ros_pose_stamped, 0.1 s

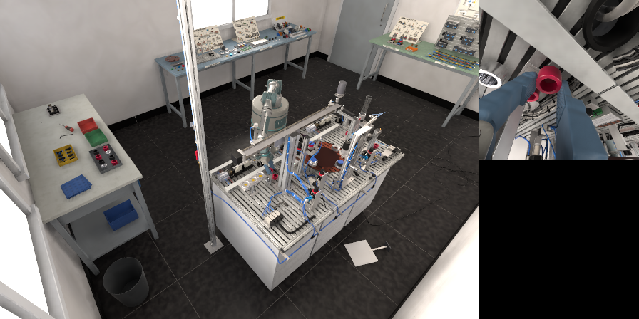R 574 -513 839, 29 26 -92, -42 90 12, 37. Base. Camera 1521 -1584 2240, -57 46 -68, 62 78 0
pose: {position: {x: 0.5745, y: -0.5128, z: 0.8387}, orientation: {x: -0.203, y: 0.959, z: 0.098, w: 0.173}}
gripper: {position: 0.0375}
base: {forward: 0.0000, left: 0.0000, turn_left: 0.000}

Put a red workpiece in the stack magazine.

pose: {position: {x: 0.5645, y: -0.5126, z: 0.8732}, orientation: {x: -0.203, y: 0.959, z: 0.098, w: 0.173}}
gripper: {position: 0.0315}
